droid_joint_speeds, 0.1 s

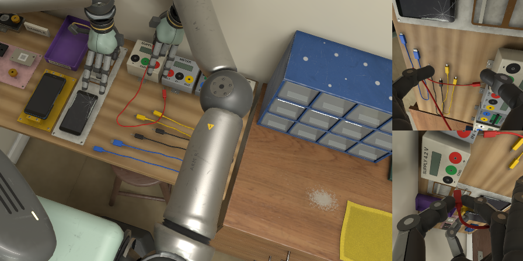R joints 100 5 -107 47 -71 36 -66, 673 -4 185, -5 35 -93, -92 -38 -9, 5, tips 0 -12 143, 23 84 143, 0 11 146, -23 84 143. L joints 111 13 -126 75 -67 40 -30, 579 107 153, -21 -7 -98, 98 -1 -21, 60, tips 0 39 137, 23 -102 129, 0 -38 138, -23 -96 135. Torso joints 743. Base. Camera 76 -232 1126, 38 4 -92, 31 -95 9

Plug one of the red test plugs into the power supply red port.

[-0.17, -0.13, 0.18, -0.21, -0.12, -0.46, 0.93, 1.00, 0.000, 0.000, 0.000, 0.000, 0.000, 0.000, 0.000, 0.000, 0.000, 0.000, 0.000, 0.000, 0.02, -0.22, -0.11, -0.14, -0.14, 0.06, -0.01, 0.52, 0.000, 0.000, 0.000, 0.000, 0.000, 0.000, 0.000, 0.000, 0.000, 0.000, 0.000, 0.000, -0.009, 0.000, 0.000, 0.00]
